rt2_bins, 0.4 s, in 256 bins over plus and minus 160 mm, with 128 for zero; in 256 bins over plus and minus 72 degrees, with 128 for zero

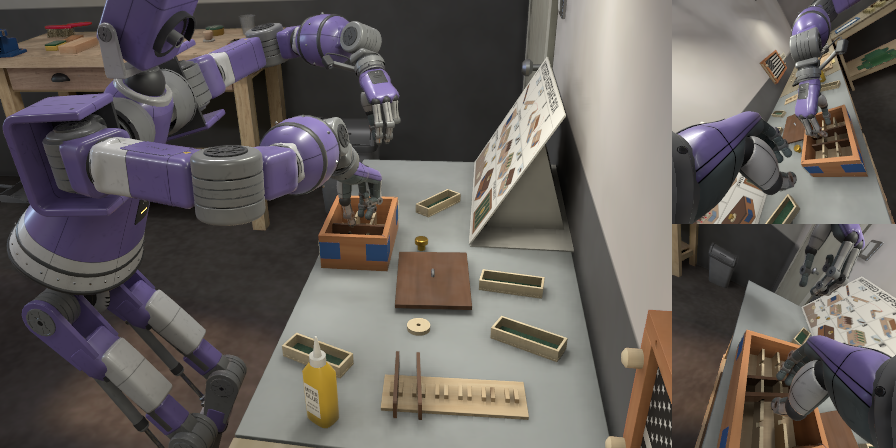R 458 74 937, 0 0 -100, 44 90 0, 27, tips 15 26 124, 24 68 126, 6 68 126, -10 40 66. L 478 237 1044, 9 -15 -99, -49 86 -17, 22, tips 15 -29 124, 24 -65 125, 6 -66 125, -10 -40 66. Base. Camera 688 -1031 1507, -22 86 -46, 98 21 -6

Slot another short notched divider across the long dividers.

0 128 129 128 127 129 51 182 128 128 128 128 128 128 128 128 128 128 128 128 128 128 128 128 128 128 197 128 128 128 128 128 128 128 128 128 128 128 128 128 128 128
